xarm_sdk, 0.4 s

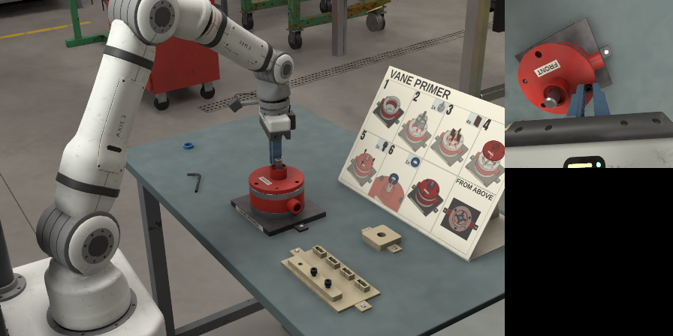R 552 169 953, -1 0 -100, 29 96 0, 12. Camera -119 -1048 1632, 40 80 -45, 88 -47 -4
arm.set_servo_cartesian([551.6, 168.8, 953.2, -179.7, -0.5, 163.3])
arm.set_gripper_position(91)

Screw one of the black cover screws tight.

arm.set_servo_cartesian([551.8, 168.0, 953.0, -179.5, 0.3, 112.2])
arm.set_gripper_position(3)
